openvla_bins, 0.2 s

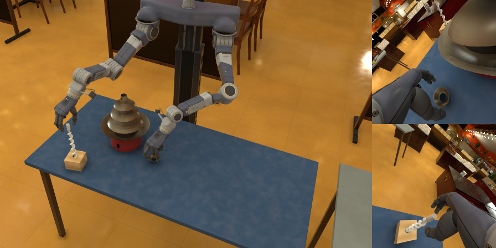R -544 7 1624, -9 81 58, -63 41 -66, 46, tips 15 16 125, 23 81 126, 6 72 126, -10 41 66, -22 39 60. L -165 144 1796, -6 77 64, 76 -38 52, 75, tips 15 -2 124, 23 -91 126, 6 -92 125, -10 -40 66, -21 -39 59. Base. Camera 1338, 6 -76 -64

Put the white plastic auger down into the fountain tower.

128 128 128 128 128 128 102 128 130 128 128 126 128 128 126 128 128 128 128 128 128 128 128 128 128 128 128 128 198 128 128 128 128 128 128 128 128 128 128 128 128 128 128 128 128 128 128
